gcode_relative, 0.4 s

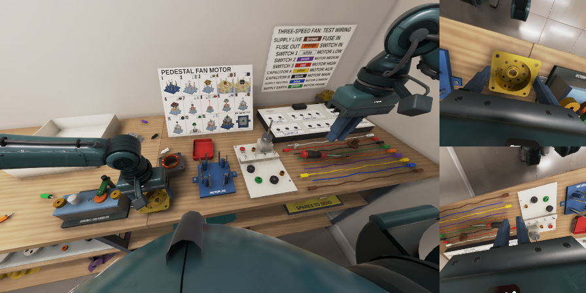R 337 -350 231, 1 0 -100, 1 100 0, 15. L 355 153 32, 0 -1 -100, -2 100 -1, 88. Base. Head -10 45. Camera 110 -13 474, 70 -12 -71, -17 -99 0

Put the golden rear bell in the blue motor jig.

T2 G91 G1 X12.5 Y-39.8 Z65.0 A0.0 B0.0 C0.0 S77.8
